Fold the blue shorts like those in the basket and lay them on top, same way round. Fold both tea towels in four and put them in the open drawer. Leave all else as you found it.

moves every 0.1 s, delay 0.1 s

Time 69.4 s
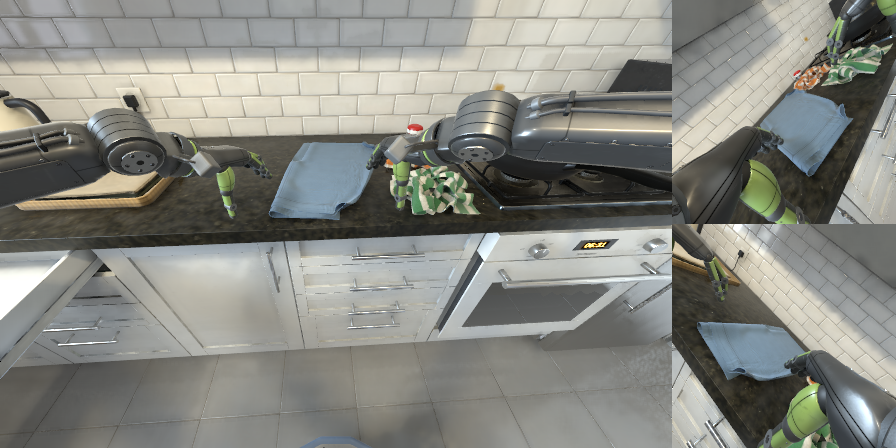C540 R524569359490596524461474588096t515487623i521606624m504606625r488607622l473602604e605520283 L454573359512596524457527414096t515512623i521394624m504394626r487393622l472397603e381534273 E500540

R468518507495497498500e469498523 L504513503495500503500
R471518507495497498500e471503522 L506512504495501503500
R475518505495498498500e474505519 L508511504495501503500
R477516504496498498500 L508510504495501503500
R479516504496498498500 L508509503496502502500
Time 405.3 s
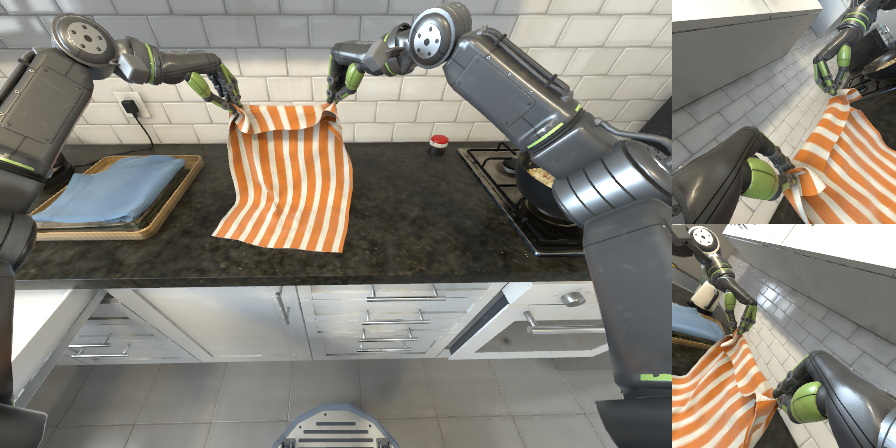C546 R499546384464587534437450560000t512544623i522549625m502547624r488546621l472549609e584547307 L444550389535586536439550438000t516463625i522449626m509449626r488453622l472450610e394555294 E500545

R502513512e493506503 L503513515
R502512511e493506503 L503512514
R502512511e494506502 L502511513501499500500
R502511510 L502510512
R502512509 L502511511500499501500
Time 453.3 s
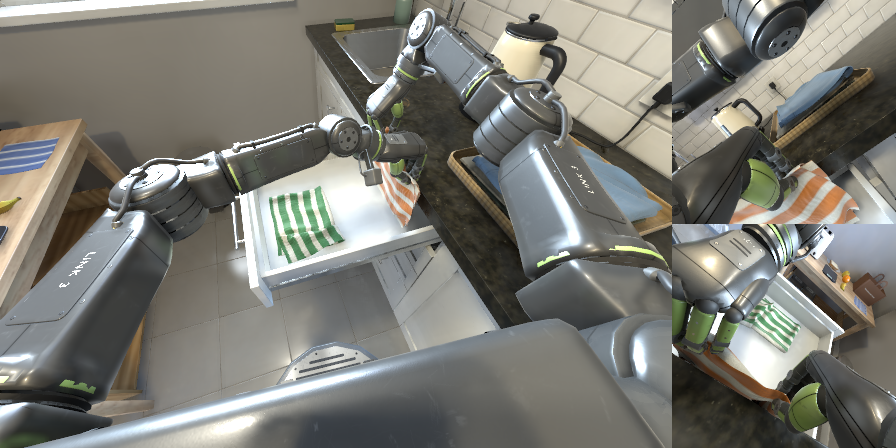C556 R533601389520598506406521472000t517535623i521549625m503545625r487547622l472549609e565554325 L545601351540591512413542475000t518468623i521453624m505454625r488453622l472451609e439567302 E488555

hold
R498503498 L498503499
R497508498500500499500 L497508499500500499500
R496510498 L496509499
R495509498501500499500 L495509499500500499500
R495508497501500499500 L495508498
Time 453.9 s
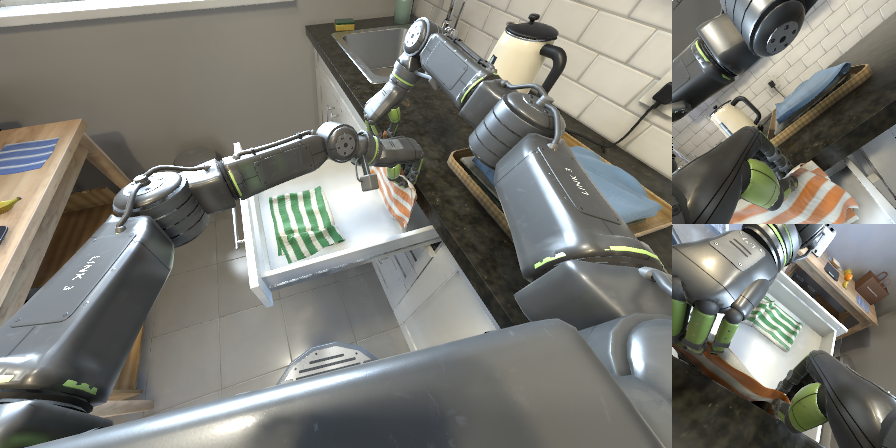C556 R531605389521598506406522472000t517535623i521549625m503545625r487547622l472549609e564556325 L543606351541590512413543474000t518468623i521453624m505454625r488453622l472451609e438571301 E488555

R494508496501500499500 L494508497
R493508496501500499500 L492509496
R491508496500500498500 L490509496
R489508496500500498500 L490508496
R488508495 L489508495
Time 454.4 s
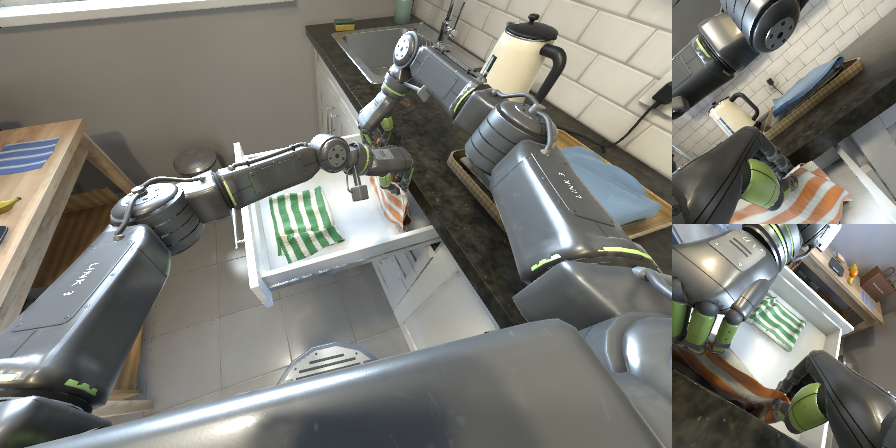C556 R528610388523597507407524472000t517535623i521549625m503545625r487547622l472549609e564558325 L540610350542590512414543475000t518468623i521453624m505454625r488453622l472451609e435574300 E488555

R487509494501500499500 L487509495
R486509494501500498500 L487509494
R486509494 L487510495e489505496
R486510494501500499500 L487510495
R487511494 L486510495500500501500
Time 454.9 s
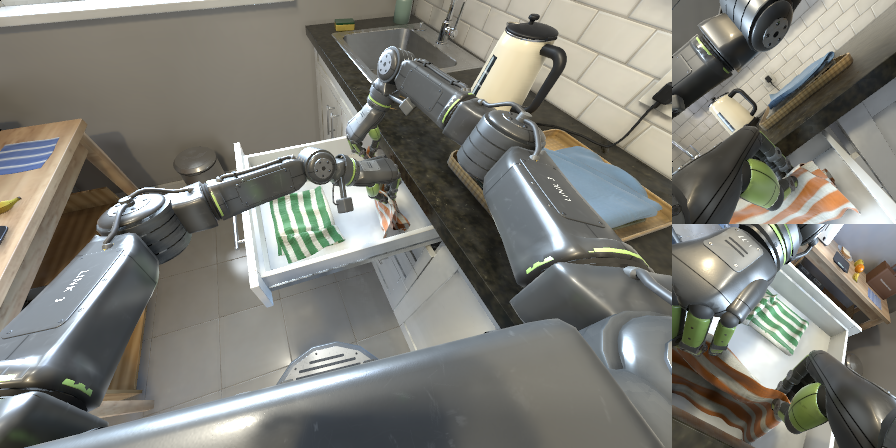C556 R521616386526596508408527473000t517535623i521549625m503545625r487547622l472549609e562561325 L533616348542590512414543474000t518468623i521453624m505454625r488453622l472451609e429577298 E488555

R487511494500500500500 L487511494500500502500
R487511495 L488511494
R487511495e490503501 L487511495499500502500
R487511494 L486511495499500502500
R487510494 L487511494499500502500
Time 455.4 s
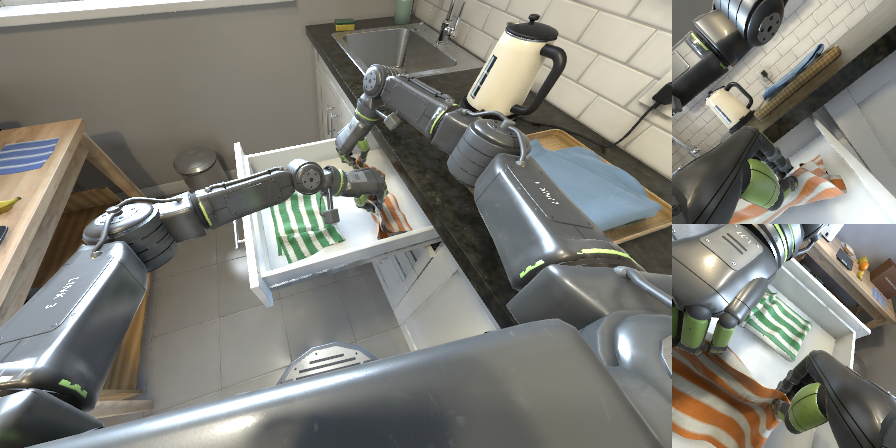C556 R514623383526596508408527473000t517535623i521549625m503545625r487547622l472549609e559565325 L526623346539591512412541474000t518468623i521453624m505454625r488453622l472451609e424580295 E488555

R487511494 L487511494
R487510495 L488510495500500502500
R488510495 L488510495500500503500
R488509495500500501500 L489509495499500503500
R488509495500500502500 L489509496499500504500
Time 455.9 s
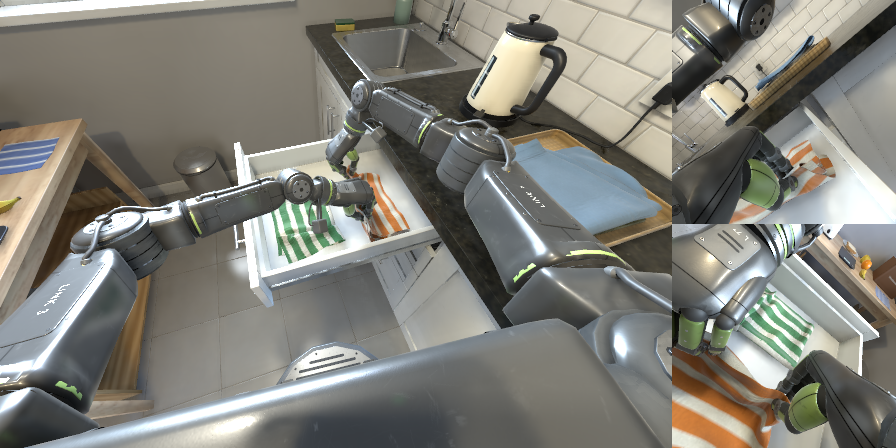C556 R508630381526596508408527473000t517535623i521549625m503545625r487547622l472549609e556568325 L520630344535593511411537474000t518468623i521453624m505454625r488453622l472451609e419582293 E488555

R490509495500500502500 L489509496499500504500
R491508495 L491508496499500504500e496496500
R490507495500500502500 L491508495499500504500e497496501
R490507495499500502500 L491506496499500503500e497497500
R491507496 L491506496499500503500e497499499
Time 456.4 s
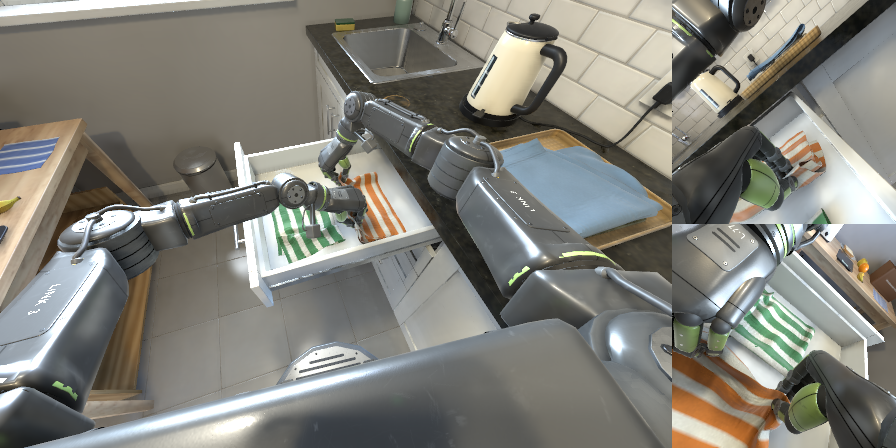C556 R502635379522597507407524473000t517535623i521549625m503545625r487547622l472549609e553571324 L514635342528596508408529473000t518468623i521453624m505454625r488453622l472451609e417581292 E488555

R492506496500500501500 L492506497499500503500
R492506496500500502500 L492507497499500503500
R493506496 L492507496499500503500
R493505496500500501500 L493505496499500503500
R496503497 L496502498
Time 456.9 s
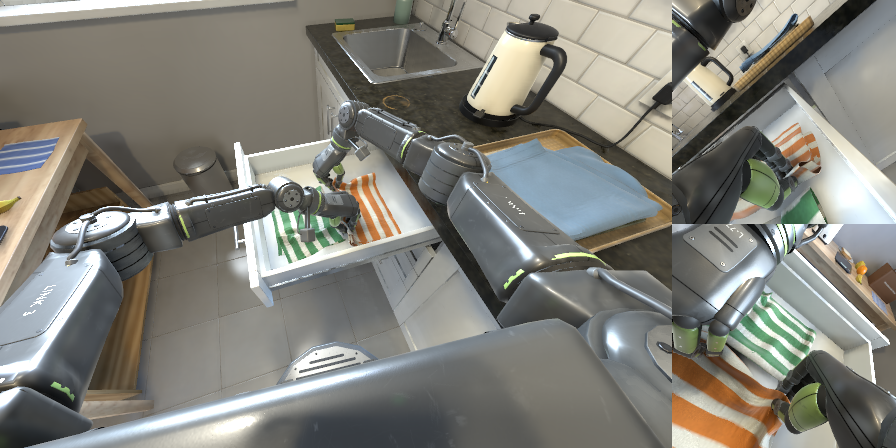C556 R497639378520598506406521472000t517535623i521549625m503545625r487547622l472549609e549574323 L509639340523597506407524473000t518468623i521453624m505454625r488453622l472451609e415581292 E488555

hold
L500499499
R500498498
hold
hold
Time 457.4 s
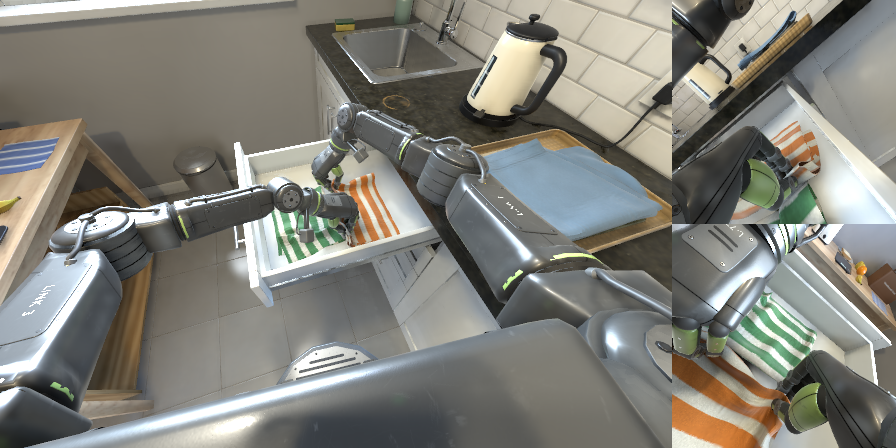C556 R497640378520598506406521472000t517535623i521549625m503545625r487547622l472549609e549574323 L509640340522597506407523473000t518468623i521453624m505454625r488453622l472451609e415580292 E488555

hold
hold
hold
R501499499 L501499499
hold
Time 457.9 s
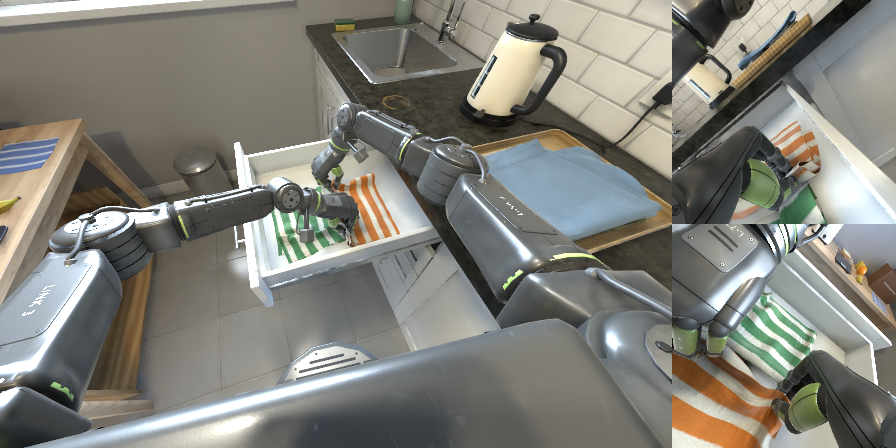C556 R497640378520598506406521472000t517535623i521549625m503545625r487547622l472549609e549574323 L509640340522597506407523473000t518468623i521453624m505454625r488453622l472451609e415580292 E488555

hold
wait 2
R500492499 L499492499
R499485499 L499486499
R499483499500500501500 L498484499501500499500
R498485499 L497485499
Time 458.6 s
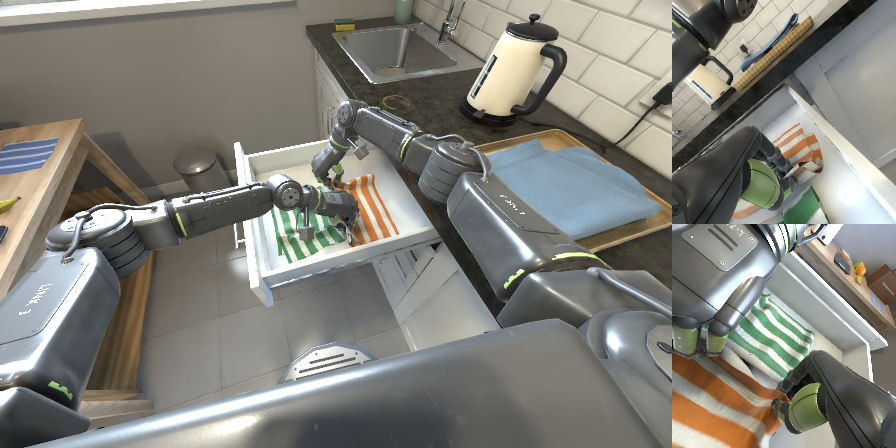C556 R497637378520598506406521472000t517535623i521549625m503545625r487547622l472549609e549573324 L509637341522597506407523473000t518468623i521453624m505454625r488453622l472451609e414579292 E488555

R497485499499500501500 L496485499500499499500
R496485498 L497485498500500499500
R496486498 L495487498501500499500
R495488498500500501500 L494488498501500498500
R494490497 L494490498
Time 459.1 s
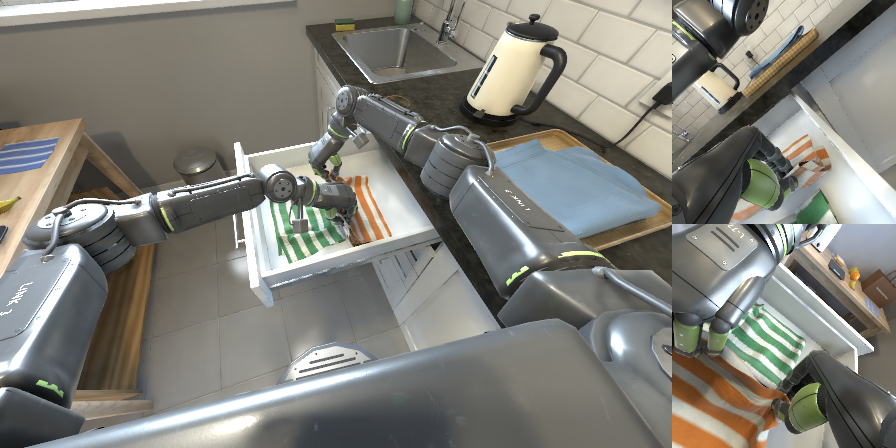C556 R495630378518598505406519472000t517535623i521549625m503545625r487547622l472549609e549570324 L507630340524597507407525472000t518468623i521453624m505454625r488453622l472451609e410576291 E488555

R493492496500500501500 L493493497500500499500
R492495496e495496501 L491496496500500499500e492498496
R490499496e492497500 L490499496500500499500e491500494
R488502495e489500499 L488502495e491503493
R486505493 L487504494e490504492
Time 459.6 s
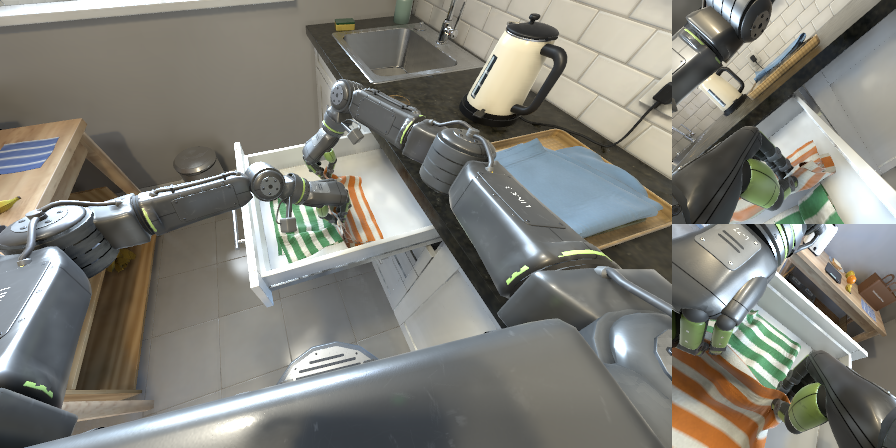C556 R491627377517598505406518472000t517535623i521549625m503545625r487547622l472549609e548568325 L502627340526596508408527472000t518468623i521453624m505454625r488453622l472451609e406575289 E488555

R487506494 L486506494e490504492
R487506494500500501500 L487507494
R489506495 L488507495500500501500
R490506495 L490506496500500502500
R491506496 L492506497499500502500
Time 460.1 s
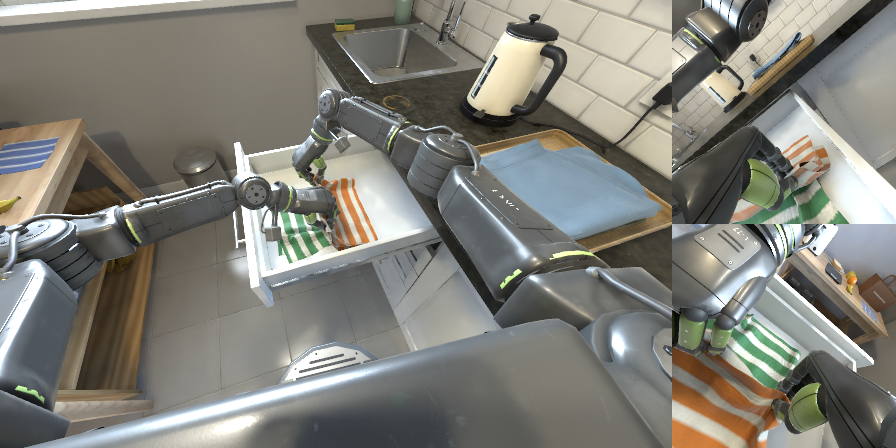C556 R483631374516599505405517472000t517535623i521549625m503545625r487547622l472549609e542571324 L495631337526596508408527472000t518468623i521453624m505454625r488453622l472451609e400577284 E488555

R493507496 L493507497499500502500
R493507496 L493507497
R495507497 L494507497500500502500
R495506496 L495507497
R496506496 L496506497500500501500
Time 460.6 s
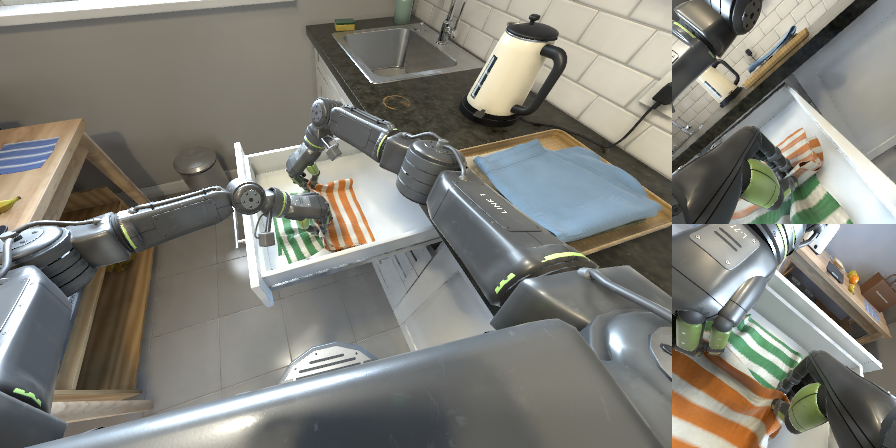C556 R479635373516599505405517472000t517535623i521549625m503545625r487547622l472549609e538572323 L491635336523597507407524472000t518468623i521453624m505454625r488453622l472451609e399578283 E488555

R498503498 L497503498
hold
hold
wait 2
L501499499
L502499499
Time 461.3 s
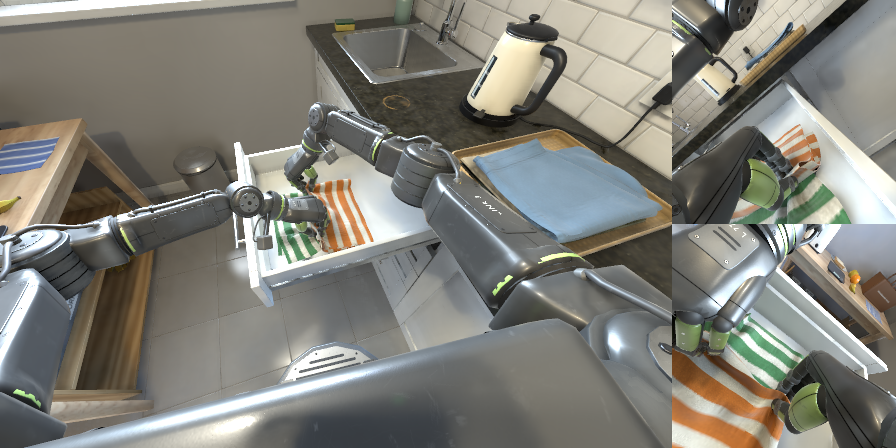C556 R478637373516599505405517472000t517535623i521549625m503545625r487547622l472549609e537573322 L490637335522597507407523472000t518468623i521453624m505454625r488453622l472451609e398579282 E488555

hold
hold
hold
R503493499500500501500 L502493499500500501500
R505487499499500502500 L504487500499500502500
R506484499499500503500 L505485500499500502500
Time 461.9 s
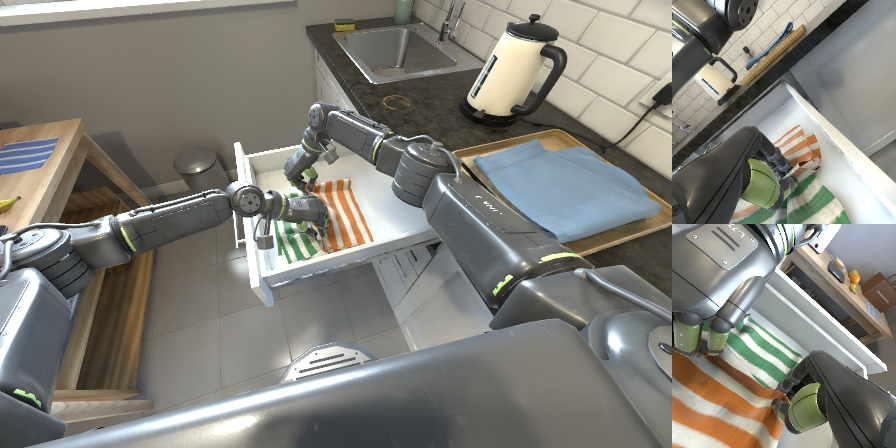C556 R478636373516599505405517472000t517535623i521549625m503545625r487547622l472549609e538573322 L490636335522597507407523472000t518468623i521453624m505454625r488453622l472451609e399578283 E488555

R505484499499500504500 L504484499500500502500
R504483499499500504500 L503483499500500503500e502484507
R503482499499500504500 L502483499499500503500
R502481498499500504500 L502482499499500502500
R502481498499500504500 L502480498499500502500
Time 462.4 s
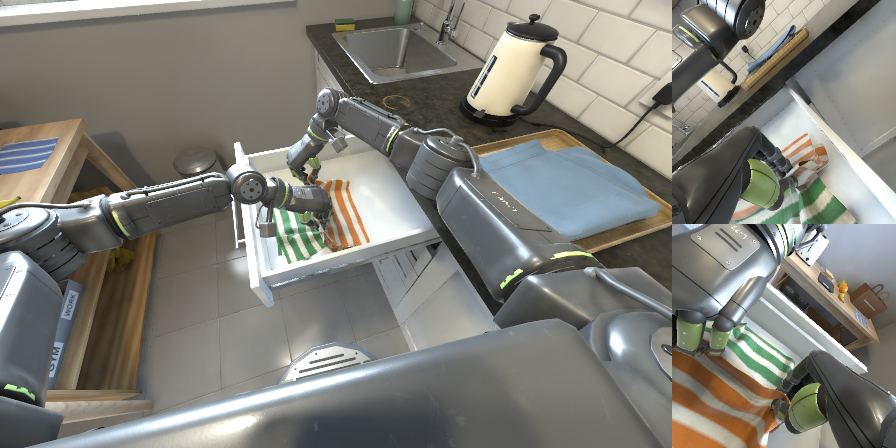C556 R480627373509600503405509472000t517535623i521549625m503545625r487547622l472549609e544571324 L491628336517598505406518472000t518468623i521453625m505454625r488453622l472451609e399571286 E488555

R502479499498500505500 L502479498499500504500
R501479499498500506500e506493501 L501479499499500504500
R499477498498500508500e507493502 L499477498498500505500
R498476497497500509500 L497476497498500507500
R495476496497500509500 L495476497498500507500
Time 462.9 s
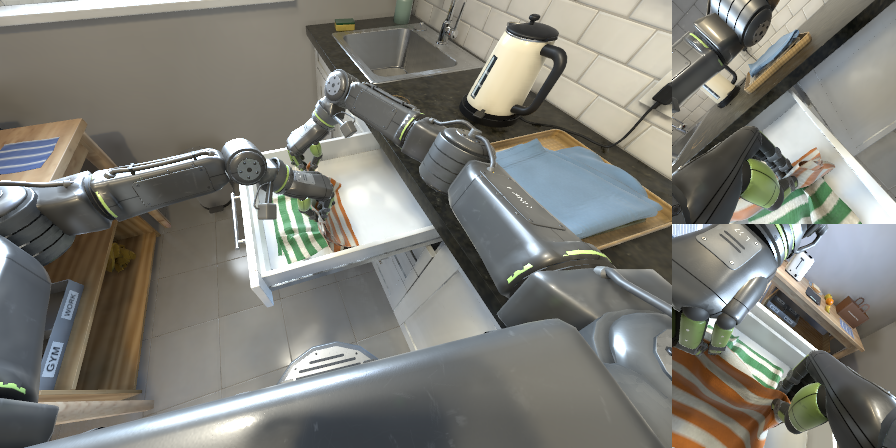C556 R480616373498600500404498472000t517535623i521549625m503545625r487547622l472549609e549568325 L491617335510599503405511472000t518468623i521453625m505454625r488453622l472451609e400562288 E488555

R494478496497500509500 L492477497498500507500
R492480496497500509500 L491480496498500506500
R491483496498500509500e497500501 L491482496498500506500e500482500
R490486495498500508500e498500500 L490485496498500506500
R490487495498500507500 L489486495499500506500
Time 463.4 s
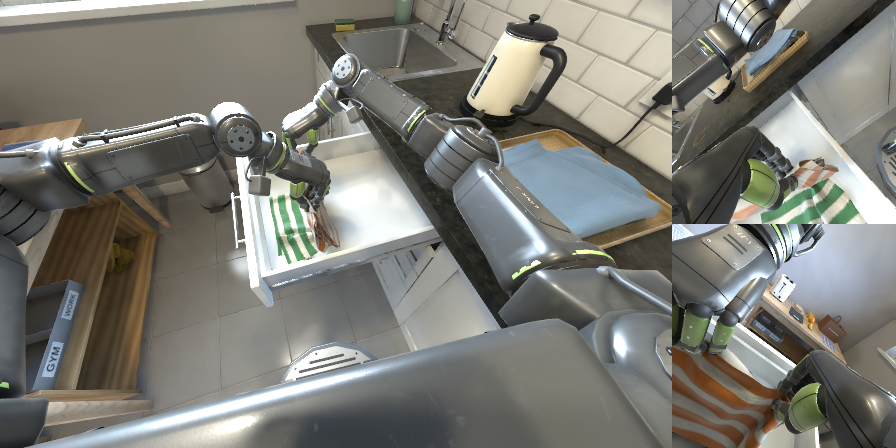C556 R475605371481598494406480472000t517535623i521549625m503545625r487547622l472549609e551568325 L487606334498600499404497471000t518467623i521453625m505454625r488453622l472451609e401552289 E488555

R489489495498500506500 L488489495499500505500
R487490494499500506500 L488490495499500505500
R487492494499500506500 L487492494498500504500
R488493495498500505500 L487492494498500504500
R488493495499500505500 L487493495499500504500
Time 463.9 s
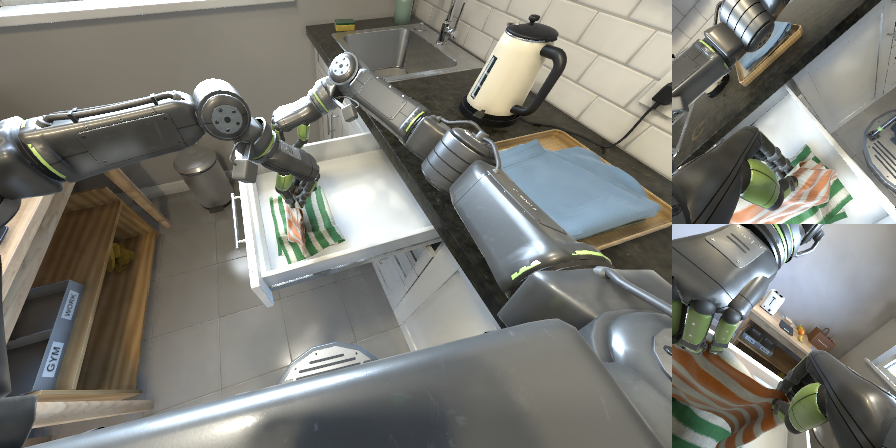C556 R468600369469595491409468473000t517535623i521549625m503545625r487547622l472549609e550569325 L480600331488599496405488472000t518467623i521453625m505454625r488453622l472451609e399547288 E488555

R488494495499500504500 L488495496499500504500
R493497496499500503500 L493497497
hold
hold
hold
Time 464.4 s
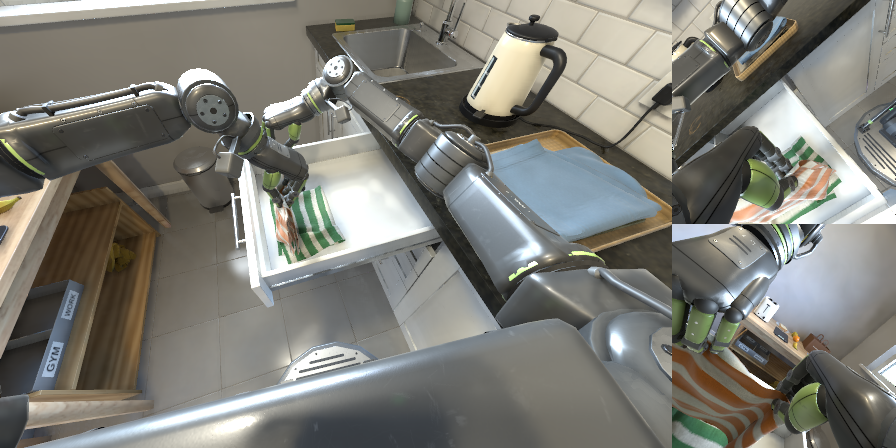C556 R463598367464593489411462474000t517535623i521549625m503545625r487547622l472549609e547570324 L475598330483598495406483472000t518467623i521453625m505454625r488453622l472451609e397545286 E488555

hold
hold
hold
hold
hold
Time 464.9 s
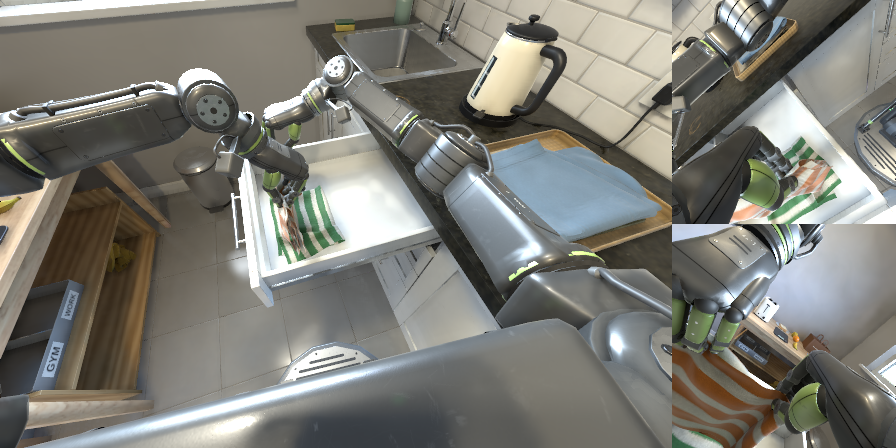C556 R463598367464592489411462474000t517535623i521549625m503545625r487547622l472549609e547570324 L475598330483598495406483472000t518467623i521453625m505454625r488453622l472451609e397545286 E488555

hold
hold
hold
hold
hold
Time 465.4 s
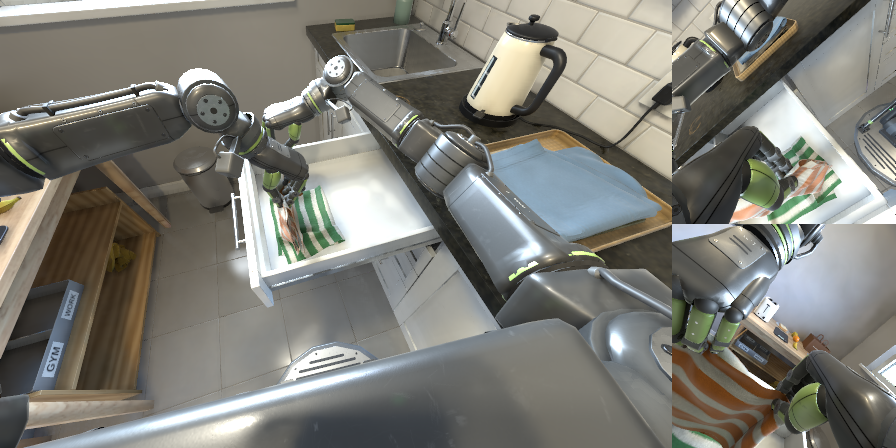C556 R463598367464593489411462474000t517535623i521549625m503545625r487547622l472549609e547570324 L475598330483598495406483472000t518467623i521453625m505454625r488453622l472451609e397545286 E488555

hold
hold
hold
hold
hold
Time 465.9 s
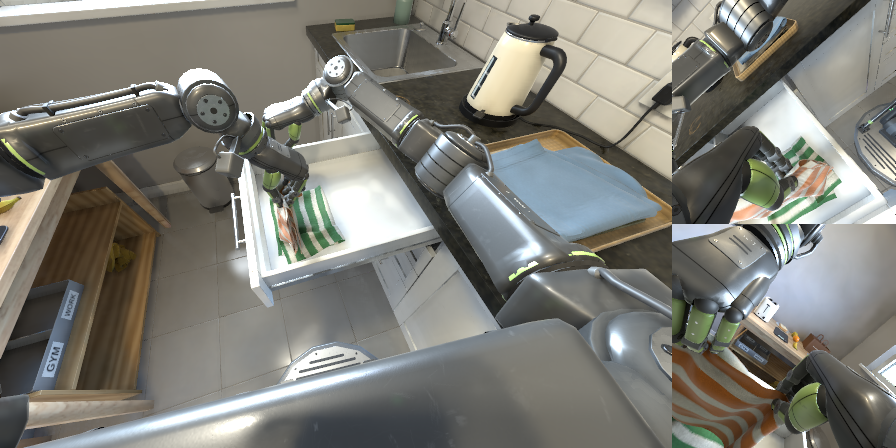C556 R463598367464593489411462474000t517535623i521549625m503545625r487547622l472549609e547570324 L475598330483598495406483472000t518467623i521453625m505454625r488453622l472451609e397545286 E488555

hold
hold
hold
hold
hold
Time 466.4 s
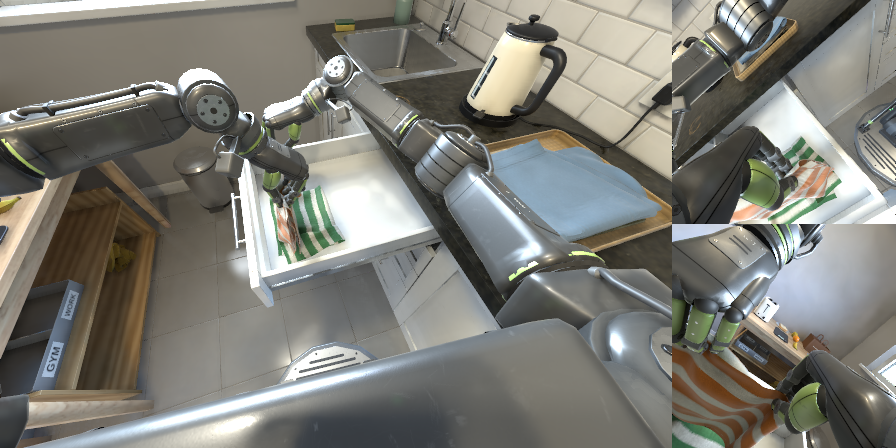C556 R463598367464593489411462474000t517535623i521549625m503545625r487547622l472549609e547570324 L475598330483598495406483472000t518467623i521453625m505454625r488453622l472451609e397545286 E488555

hold
hold
hold
hold
hold
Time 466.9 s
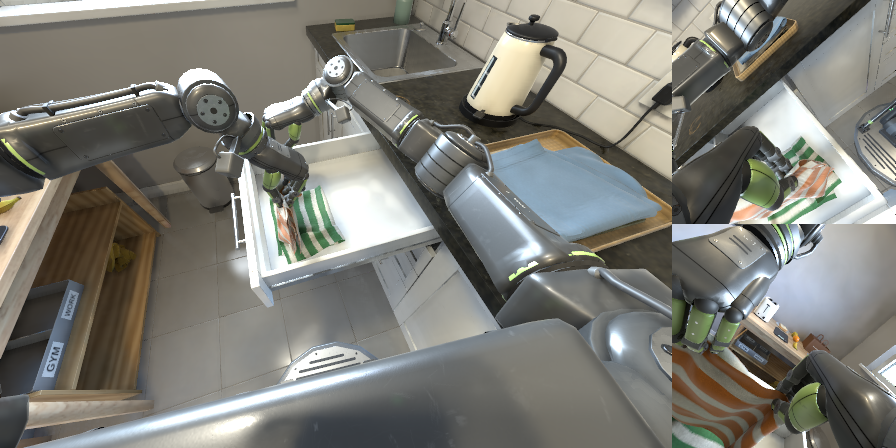C556 R463598367464593489411462474000t517535623i521549625m503545625r487547622l472549609e547570324 L475598330483598495406483472000t518467623i521453625m505454625r488453622l472451609e397545286 E488555

hold
hold
hold
hold
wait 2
R504502500 L504502500
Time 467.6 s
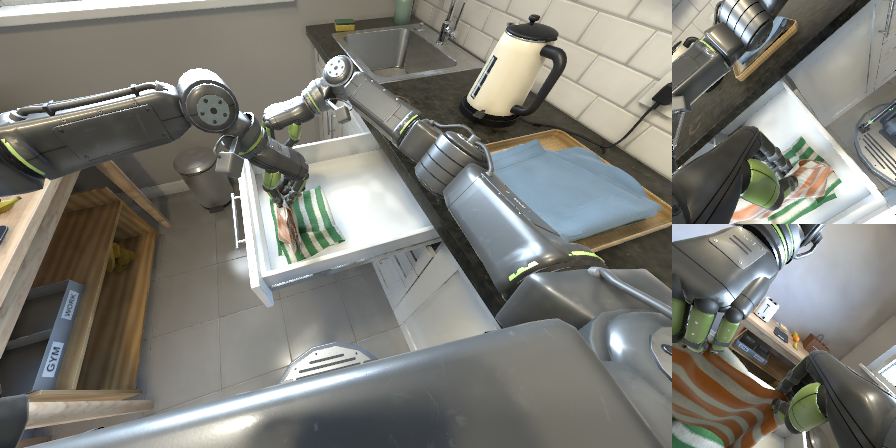C556 R463598367464593489411462474000t517535623i521549625m503545625r487547622l472549609e547570324 L475598330483598495406483472000t518467623i521453625m505454625r488453622l472451609e397545286 E488555

R507506501 L508506501
R510508501 L510508501500500501500
R510508502500500501500 L510508502
R510507502 L510508502500500501500e510501507
R510508502500500501500 L510509502500500501500e512500508
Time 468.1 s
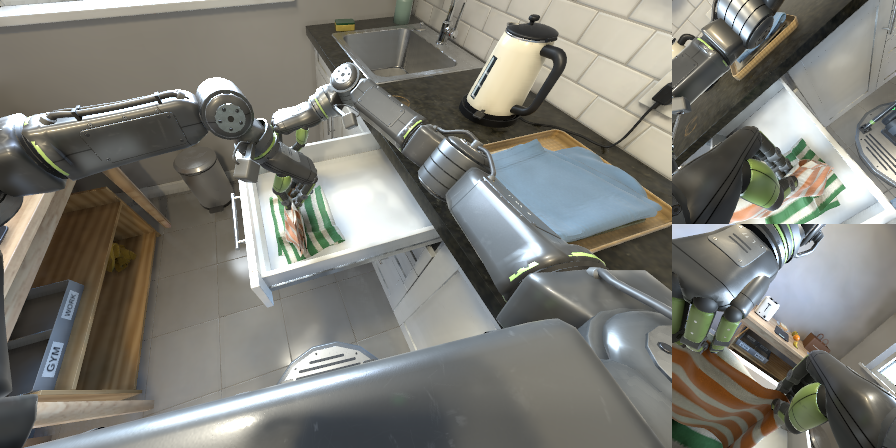C556 R467602369463592489412461474000t517535623i521549625m503545625r487547622l472549609e549572324 L479602331482598495406482472000t518467623i521453625m505454625r488453622l472451609e400546288 E488555

R512508502 L511508502500500501500
R513508502500500501500 L512508503500500501500
R513508503 L513508503
R514509503 L514508503
R515508503500500499500 L515508503
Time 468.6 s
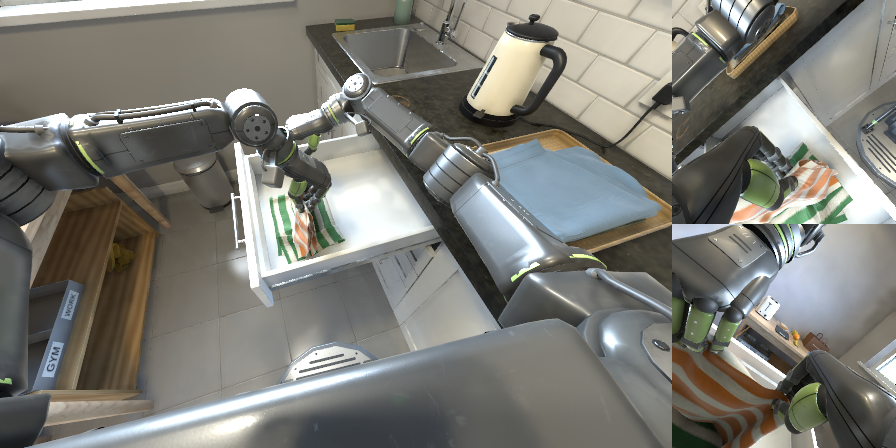C556 R473607371461592489412460474000t517535623i521549625m503545625r487547622l472549609e552575323 L485607333481598494406480472000t518467623i521453625m505454625r488453622l472451609e406547292 E488555

R515507503500500498500 L515508504
R516507504501500497500 L516507505
R517507504501500497500 L517507505
R518506504501500497500 L518507504
R518506504501500497500 L518507504501500499500
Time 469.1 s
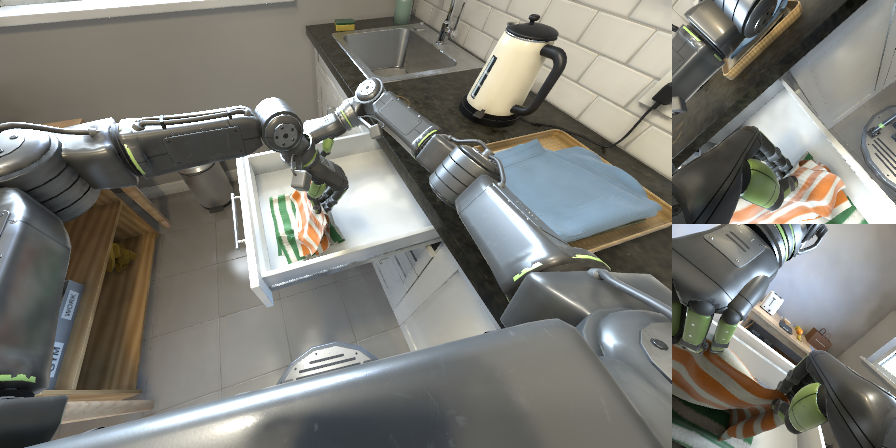C556 R484612374466593490410464474000t517535623i521549625m503545625r487547622l472549609e556575323 L495613336481598494406480472000t518467623i521453625m505454625r488453622l472451609e416551298 E488555

R517506504501500497500 L517506504
R516506504501500496500 L516506504501500499500e515504505
R514506503502499495500 L515507504501500498500e514503505
R513506503502500494500 L514507504501500497500e511507503
R513505502502500494500 L513506503501500497500
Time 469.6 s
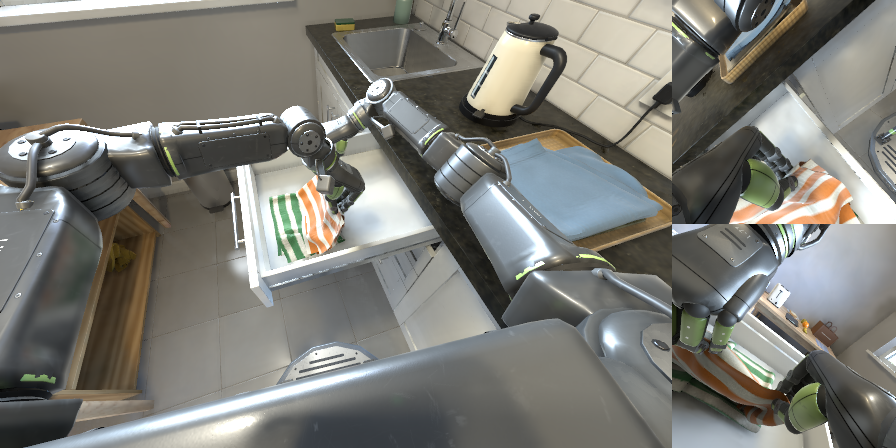C556 R492616377472596492408471473000t517535623i521549625m503545625r487547622l472549609e557574323 L503617339483598495406482472000t518467623i521453625m505454625r488453622l472451609e423553300 E488555

R512506502502500494500 L513505503501500498500
R511506502502500494500 L512505503501500498500
R511504502502500494500 L511505502501500497500
R510504502502500495500 L510505502
R509504501501500495500 L509504502500500498500
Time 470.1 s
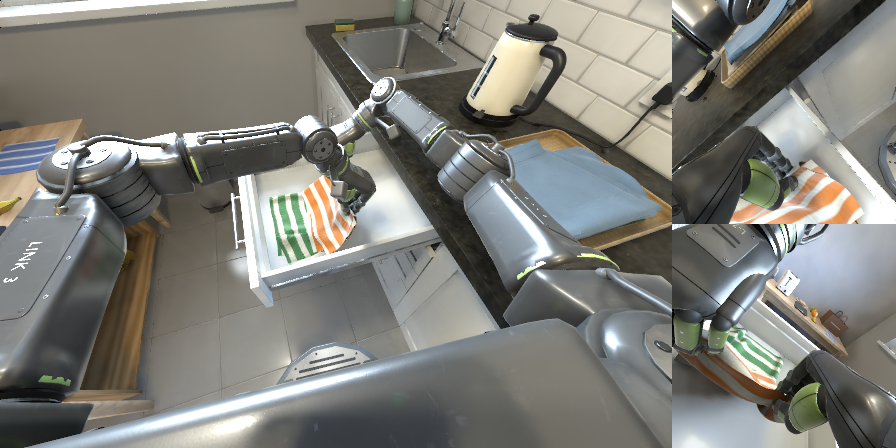C556 R499620379483598495406482472000t517535623i521549625m503545625r487547622l472549609e558573323 L511620341488599497405487472000t518467623i521453625m505454625r488453622l472451609e428557301 E488555

R509504501501500495500 L509504502501500498500
R508503501502500496500 L508504502501499498500
R505501500501500497500 L505502501
hold
hold
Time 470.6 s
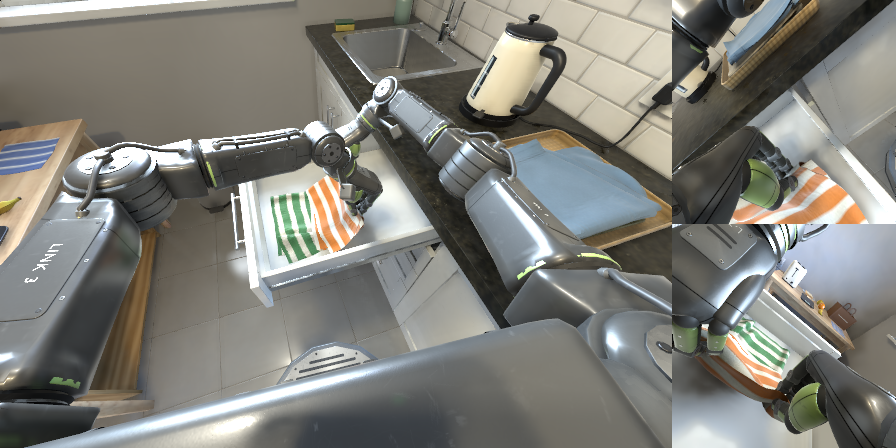C556 R503623380490599497405489472000t517535623i521549625m503545625r487547622l472549609e558572324 L515623343490599497405490471000t518467623i521453625m505454625r488453622l472451609e432560302 E488555

L499499498
hold
hold
R499499498 L499499498
R498499498 L498499498
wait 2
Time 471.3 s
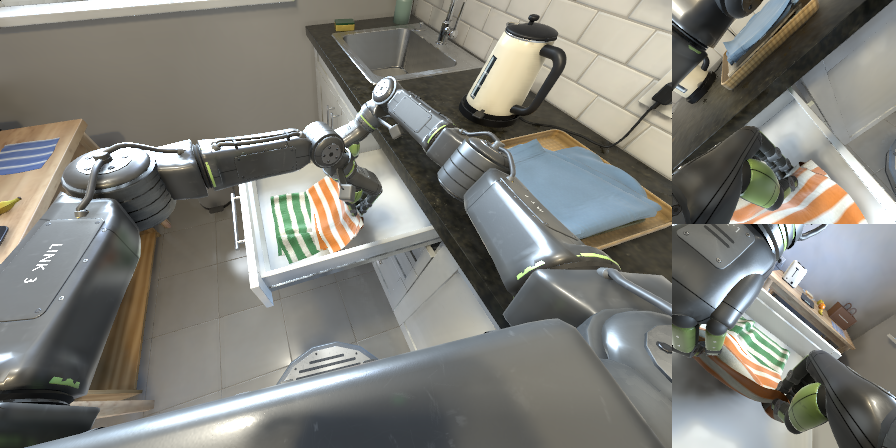C556 R503623380490599497405489472000t517535623i521549625m503545625r487547622l472549609e557572324 L515623343490599497405490471000t518467623i521453625m505454625r488453622l472451609e431560302 E488555

hold
R502501499501500498500 L502501500500500499500
R505503499502500496500 L505503501501500498500
R506503500502500495500 L507504501501500498500
R507504501501500495500 L507504501501500498500
R507504501502500495500e497496503 L507505501501500497500
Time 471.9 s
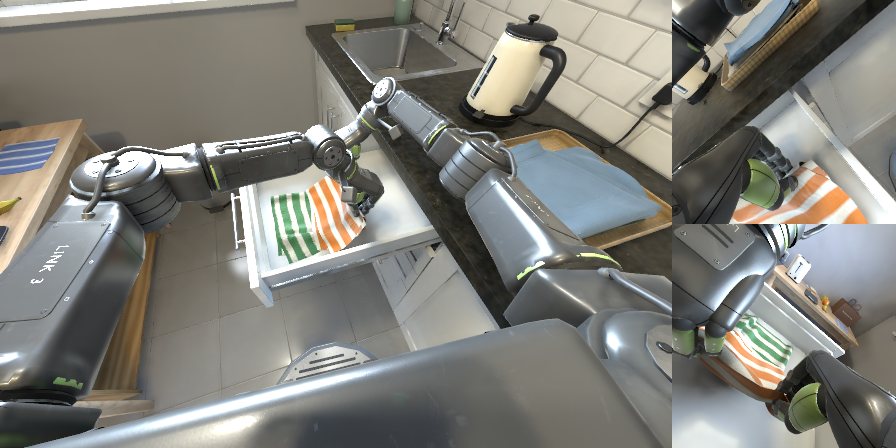C556 R505624381495600499404495472000t517535623i521549625m503545625r487547622l472549609e558572324 L517624343492600498405492471000t518467623i521453625m505454625r488453622l472451609e433562302 E488555

R507505500502500494500e500496501 L507506502501500497500
R508506501502500494500 L508506502501500497500
R508506501502500494500 L509505502501500496500
R509507501502500493500 L510507502502500496500
R509507501502500492500 L510508502502500496500e508517498
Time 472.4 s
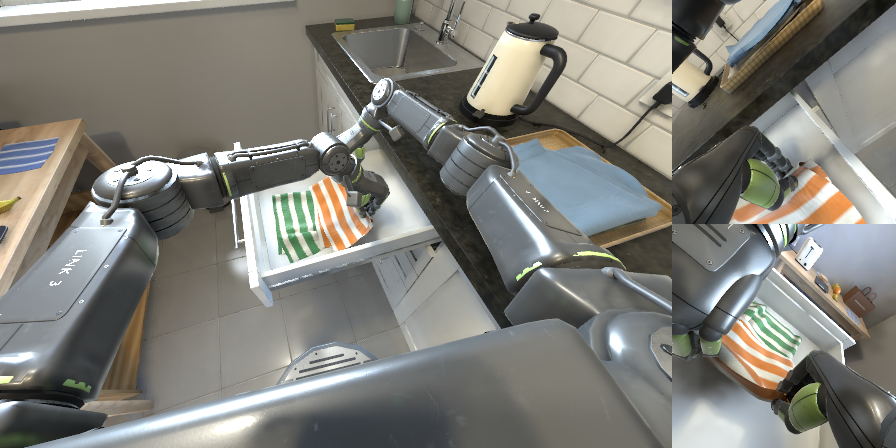C556 R510628382505600502404506471000t517535623i521549625m503545625r487547622l472549609e558570324 L522628345498600499404498471000t518467623i521453625m505454625r488453622l472451609e436566301 E488555

R509508502503500492500 L510508502501500496500
R510508502503500493500 L509508502501500496500
R510508501502500494500 L510508502502500496500
R510508501502500494500 L510508502501500496500
R509508501502500494500 L509508502501500497500
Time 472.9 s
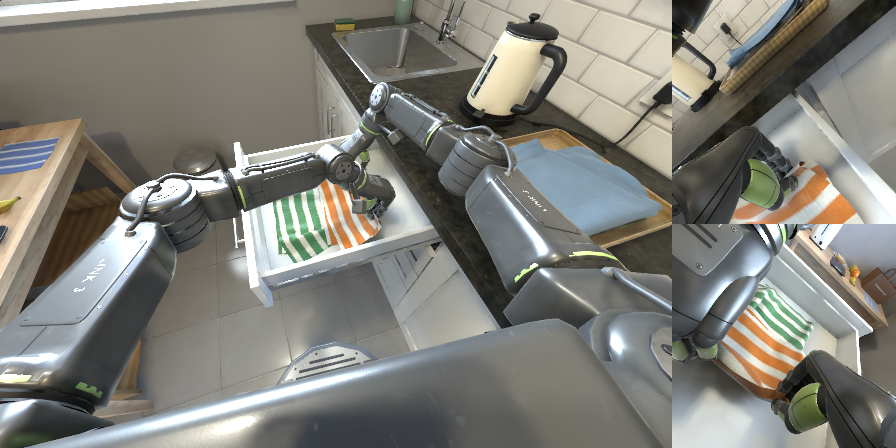C556 R516633385519598506406520472000t517535623i521549625m503545625r487547622l472549609e557570324 L528633347505600502404506472000t518467623i521453625m505454625r488453622l472451609e440573300 E488555

R508507501502500494500 L508507502501500497500
R507506501501500495500 L508507501501500497500
R507506500501500495500 L507506501502500497500
R507506500502500496500 L507506501501500497500
R507505500502500496500 L507505501501500497500
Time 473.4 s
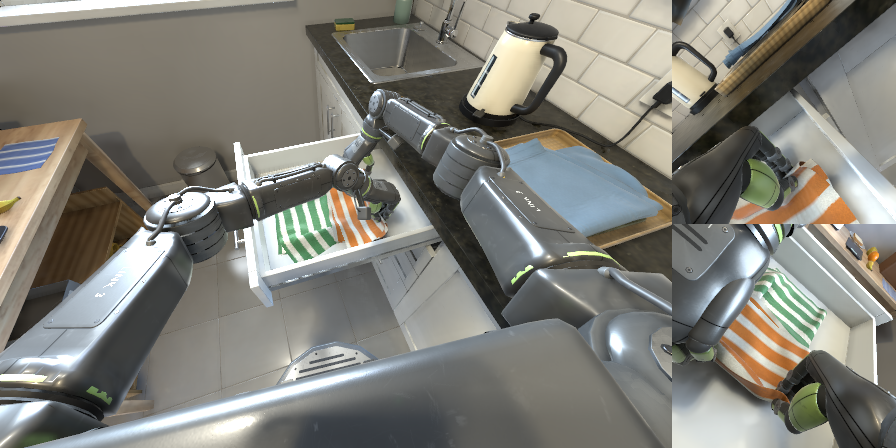C556 R521638386529595509409531473000t517535623i521549625m503545625r487547622l472549609e555571324 L533638349511599504405512472000t518467623i521453625m505454625r488453622l472451609e445579299 E488555

R507505500501500496500 L506505501501499497500
R505504500501500497500 L505504501501499498500
hold
R500499498500500499500
L499499499
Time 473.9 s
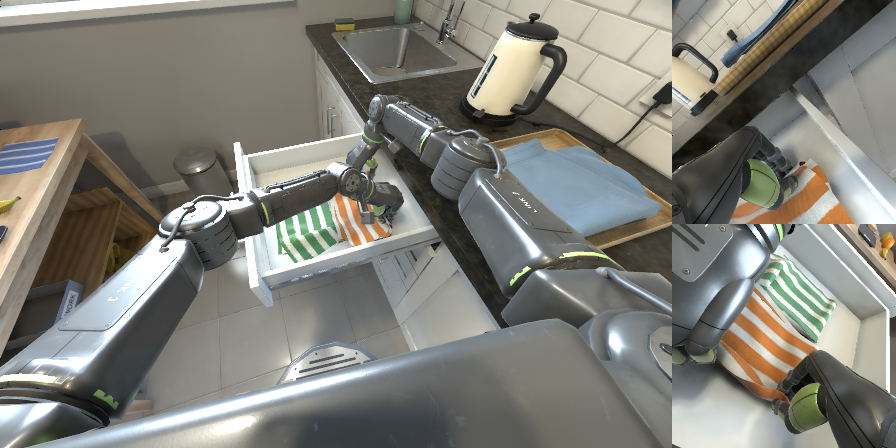C556 R524641387534594510410535473000t517535623i521549625m503545625r487547622l472549609e554572324 L537641350515599505405515472000t518467623i521453625m505454625r488453622l472451609e447582298 E488555

hold
hold
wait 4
R500499498t501525489i498483492m502495496r500502500l499502501 L500498499t501472488i498515492m500506495r499498500l500498500
R501499499t499511496i499498498m501506499r499511501l498509501 L501498499t499486495i500500499m499493499r499489501l499491501
Rt498494501i500514501m501521501r499523502l499520501 Lt497504501i500483502m500481501r499477502l499480501
